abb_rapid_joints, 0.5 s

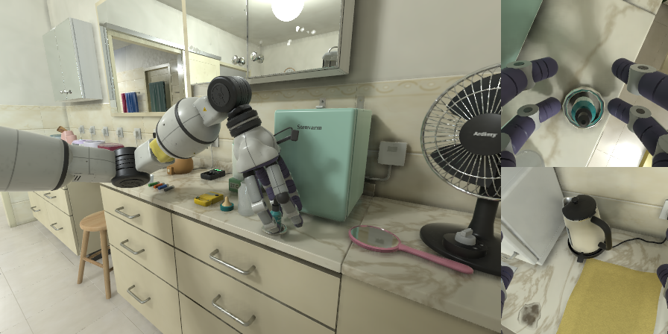R joints 82 122 -24 139 -79 79 -36, 385 -660 396, 80 -22 -55, -36 -92 -15, 202, tips 29 -117 235, 29 116 235, -29 116 235, -29 -116 235. L joints 67 40 -44 93 -117 96 -73, 876 363 40, 40 -16 -90, -37 -93 0, 67, tips 29 46 234, 29 -46 235, -29 -46 235, -29 46 234. Torso joints 447. Camera 691 -161 293, 17 96 -22, 98 -17 -1
T_ROB_R: MoveAbsJ [81.8,121.5,-24.3,139.4,-78.6,79.0,-36.1], vmax, fine, tool0;
T_ROB_R: g_MoveTo 201.7;
T_ROB_R: Set_thumb [29.5,-116.6,234.6];
T_ROB_R: Set_index [29.5,116.4,234.7];
T_ROB_R: Set_middle [-29.5,116.4,234.7];
T_ROB_R: Set_ring [-29.5,-116.4,234.7];
T_ROB_L: MoveAbsJ [67.5,39.7,-43.8,93.4,-117.0,96.3,-73.0], vmax, fine, tool0;
T_ROB_L: g_MoveTo 67.0;
T_ROB_L: Set_thumb [29.4,46.4,234.5];
T_ROB_L: Set_index [29.5,-46.2,234.6];
T_ROB_L: Set_middle [-29.5,-45.8,234.5];
T_ROB_L: Set_ring [-29.5,45.9,234.3];
Set_torso [446.6];

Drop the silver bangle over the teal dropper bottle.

T_ROB_L: MoveAbsJ [70.1,39.5,-43.5,93.2,-115.6,98.6,-72.7], vmax, fine, tool0;
T_ROB_L: g_MoveTo 68.0;
T_ROB_L: Set_thumb [29.4,46.8,234.5];
T_ROB_L: Set_index [29.5,-46.6,234.0];
T_ROB_L: Set_middle [-29.5,-46.3,234.7];
T_ROB_L: Set_ring [-29.5,46.5,234.3];
